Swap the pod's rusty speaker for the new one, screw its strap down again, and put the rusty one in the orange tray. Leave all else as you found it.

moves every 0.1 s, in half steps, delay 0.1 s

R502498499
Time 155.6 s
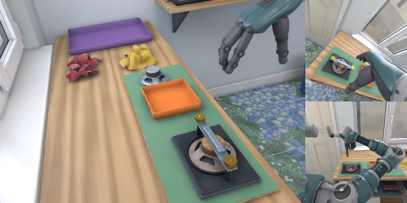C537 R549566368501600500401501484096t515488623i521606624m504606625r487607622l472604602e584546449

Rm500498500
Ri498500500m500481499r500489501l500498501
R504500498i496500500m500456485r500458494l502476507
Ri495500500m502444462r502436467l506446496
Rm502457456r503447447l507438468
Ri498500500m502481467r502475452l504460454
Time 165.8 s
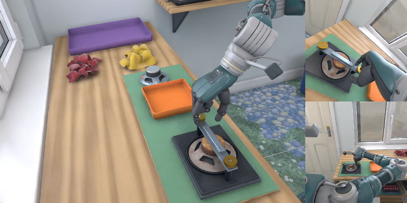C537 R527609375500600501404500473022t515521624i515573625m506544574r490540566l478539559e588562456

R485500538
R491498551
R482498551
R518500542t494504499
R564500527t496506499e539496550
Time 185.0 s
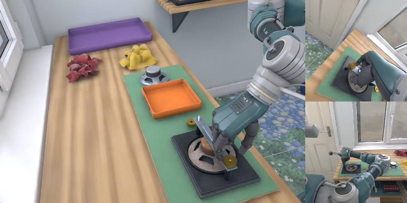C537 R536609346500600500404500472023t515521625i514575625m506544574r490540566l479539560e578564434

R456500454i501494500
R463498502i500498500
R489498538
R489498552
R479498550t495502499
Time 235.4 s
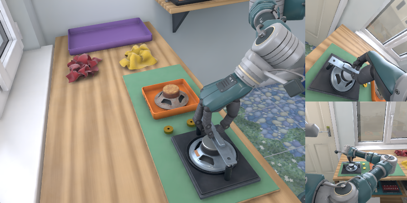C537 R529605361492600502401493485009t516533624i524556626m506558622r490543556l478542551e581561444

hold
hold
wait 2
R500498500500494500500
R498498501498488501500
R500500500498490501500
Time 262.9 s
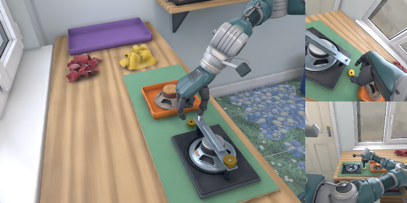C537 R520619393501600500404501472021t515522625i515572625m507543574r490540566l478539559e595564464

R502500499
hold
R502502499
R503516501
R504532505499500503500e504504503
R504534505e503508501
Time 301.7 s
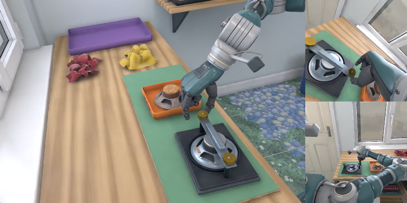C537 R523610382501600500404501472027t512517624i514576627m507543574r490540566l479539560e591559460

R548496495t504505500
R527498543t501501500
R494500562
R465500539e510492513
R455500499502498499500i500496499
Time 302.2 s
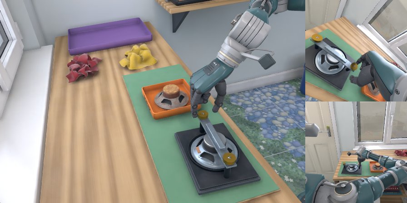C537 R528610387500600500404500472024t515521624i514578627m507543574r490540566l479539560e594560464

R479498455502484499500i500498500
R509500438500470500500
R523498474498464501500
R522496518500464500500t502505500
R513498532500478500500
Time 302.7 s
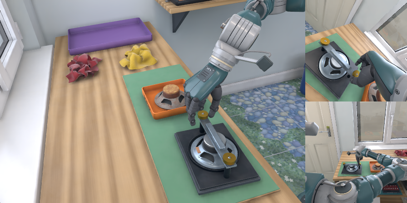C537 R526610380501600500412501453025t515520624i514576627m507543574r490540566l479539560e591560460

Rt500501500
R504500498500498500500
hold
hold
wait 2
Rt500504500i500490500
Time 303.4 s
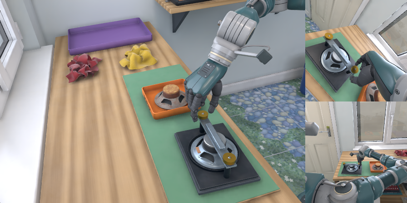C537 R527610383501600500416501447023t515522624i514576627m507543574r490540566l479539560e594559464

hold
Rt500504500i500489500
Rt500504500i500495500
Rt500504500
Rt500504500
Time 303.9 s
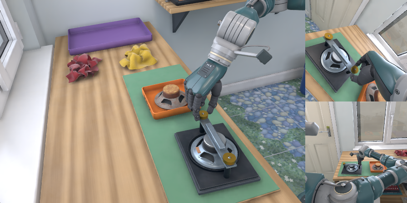C537 R527610383500600500415501447014t515527624i514569628m507543574r490540566l479539560e594559464

Rt500504500
Rt500504500
Rt500504500
Rt500504499i502487498
Rt501514496i504475493m500500498r500500498l500500498
Rt502523491i506465487m500500497r500500497
R504500500500508500500t503527489i507463484m500500497l501500497
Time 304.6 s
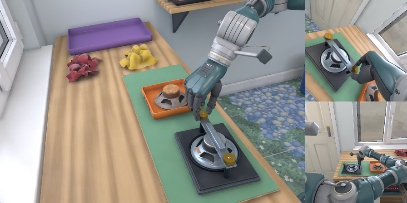C537 R527610383500600500415500447009t515531625i514567628m507543574r490540566l479539559e594559464

R504498500500524500500m500500497r500500497l501500497
R506498499500534500500m500500497r500500497
R506498499501538502500m500500497l500500498e491498491
R504498500501540502500t505527489m500500497r500500497l500500498
R504498500502540499500
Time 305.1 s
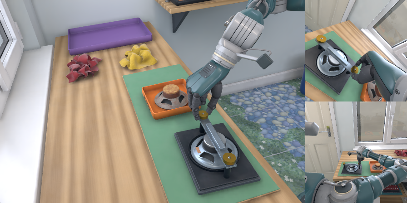C537 R527610383500600500406500465008t512532624i515566627m507543569r491540561l479539555e593560462

R505498502502534499500t508527489i506464485m500500497r499500497l500501498
R505498502500524500500
R505498502500518500500t510527489m500500497r500501498l500501498
R505498502502516499500
R505498502502514499500
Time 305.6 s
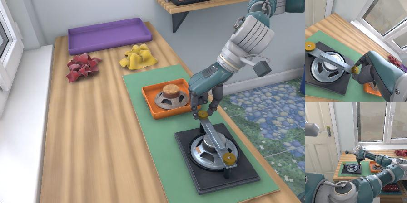C537 R527610382500600500401500490008t512532624i516566627m507543565r490540558l479540552e590560459

R502498499500496500500m500501499r499501499l500501499
hold
hold
R504498498500500500500m500501499r500502499
hold
Rt504516495i503479494r500501500
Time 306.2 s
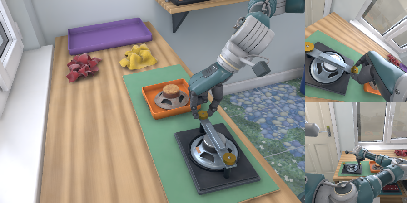C537 R526610383500600500400500490009t514531624i515566627m507545563r490542556l478541551e590560459

Rt500501500i500498500m500499501r500499500
R504496498t500499500i500501500
Rt501498500i500501500r500499500
R502488499t501498500i500501499
R502474499t501497500i500501499
R505466491500496500500t500493500i500506498m500500502r500500503l500499501
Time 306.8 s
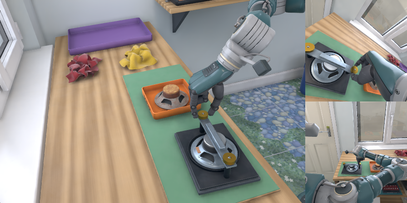C537 R527608383500600500400500490013t515529624i515569627m507544563r490541556l478541551e590560459

R508472474500488500500t500490500i500508498m500500506r500499503l501498505
R510482456500478500500t500493500i500505499m500499507r500499507l500499504
R513488439500470500500i500501500m499499507l500499503
R518492430501466502500i500498500m499500505r500499504l500500502e479492470
R520496424501466502500r500500502e479494470
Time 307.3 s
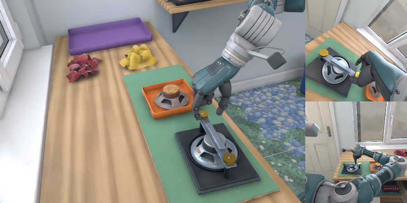C537 R529603372500600499404500473024t514520624i515575626m506543571r490540563l478540555e588558456

R520500424500466500500r500500502l501500502
R520502424500466500500i500499500m500500501r500500502
R519504427500466500500r500500502l500500502
R519506432500468500500l500500502
R515510442500472500500
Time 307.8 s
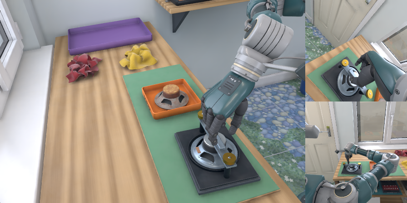C537 R533604353500600500417500445024t514520624i515574626m506543574r490540566l479539558e582558446

R512516455500478500500
R509522472500486500500
R505524487500492500500
R501520497
R502510499
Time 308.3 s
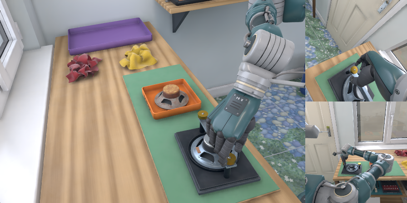C537 R535609345500600500426500433024t514520624i515574626m506543574r490540566l479539559e579561439

hold
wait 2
R500500500t501505500i500494500
R498500501
R498500501i500494500
Rt500504500i500499500
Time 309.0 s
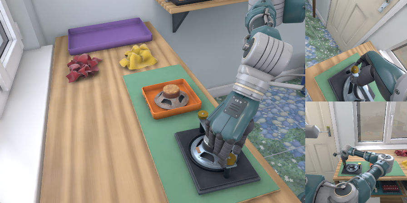C537 R534610345500600500426500433019t515523624i515570626m506543574r490540566l479539559e579562439

Rt500504500
Rt500504500
Rt500504500
R502500499500502500500t500504500
R504500498498516501500t500504500
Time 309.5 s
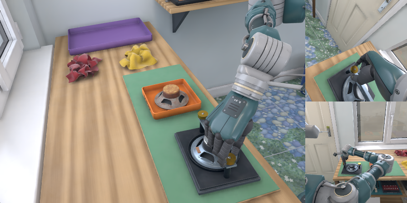C537 R534610345500600500426500433013t515529624i515570626m506543574r490540566l479539559e579562440

R504498498498530501500t500504499i500494499
R503498496500538500500t501513496i502484496m500500498r500501498l500500499
R503498496500538500500t502519493i503478493m500500497r500500497l501500497
R503498496500538500500m500500497
R504498498500538500500t504521492i503478492m500500497r500500497
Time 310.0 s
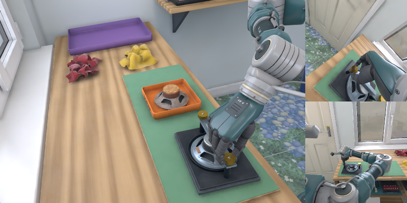C537 R534610345500600499410500456008t514532624i516567625m506543571r490540564l479539557e578563437

R504498498500538500500m500500497r500500497l500500498e491496471
R504498498503538501500t507524491i503476491m500500497l500500498
R504498498503538501500t508525490i503474490m500500497r500500497l500500498
R504498500500536500500t510525490m500500497l500501498
R504498500500528500500t511525490m500500497r500501497l500501498
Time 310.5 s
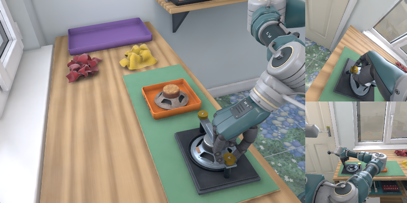C537 R535610345500600500401499489007t510533623i517566625m506543567r490540560l479540554e576563430

R504498500500520500500m500500497l500501498
R504498498502514499500
R504498498502512499500t511525490m500501498r499501498l500501498
R504498498500512500500
R504498500500514500500t512525490m500502499
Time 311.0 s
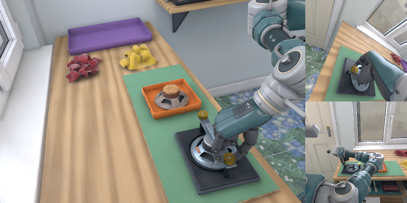C537 R535610345499600500400499505008t511533623i517567625m506544563r490541557l478541551e575563425

R502498499500498500500
Rt512525489r500502499
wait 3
Rt510522492i502478493
R504496498t504509498i500491498
Rt499500500i500501500
R502492499t500499500
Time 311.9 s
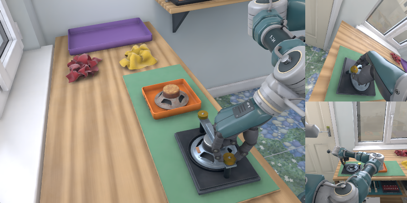C537 R535610345499600500400499505009t513532623i517567625m506545563r490543556l478542551e575564425

R502478499t500498500i500501500
R504460500t500498500i500501500
R519446502t500495500i500504500m500500501
R533438504502502499500t501487500i499510500m500499505r500499502l500499501
R541438507t502482501i499515500m500499506r500498506l500498505e500468509
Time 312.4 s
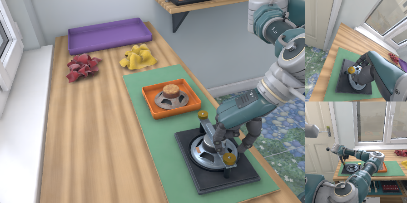C537 R536602345499600499400499506014t512529624i517570625m506545563r490543556l478542551e575561426

R541446507t502484501i499513500m500500506r500498504l500498504e500468504
R536456505i499507500m500500506r500498507l501499506
R529468504i500501500m500499505
R516480501i500499500m500499504r500499505l501500504
Ri500499500r500500502
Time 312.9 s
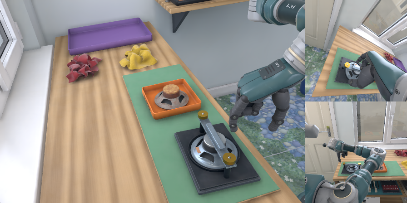C537 R545589347499600500400499506040t514510625i515585626m506544572r490540563l479539557e575554427

hold
Rr500500501
hold
hold
hold
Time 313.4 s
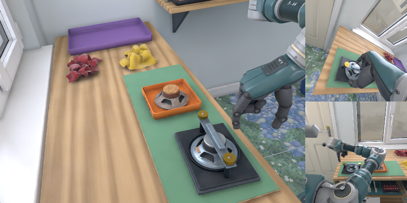C537 R546589347500600500400500506040t515509625i515584626m506544574r490540566l479539559e575553427

hold
hold
hold
hold
hold
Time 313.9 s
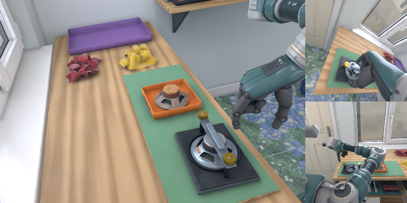C537 R546589347500600500400500506040t515509625i515584626m506544574r490540566l479539559e575553427

done
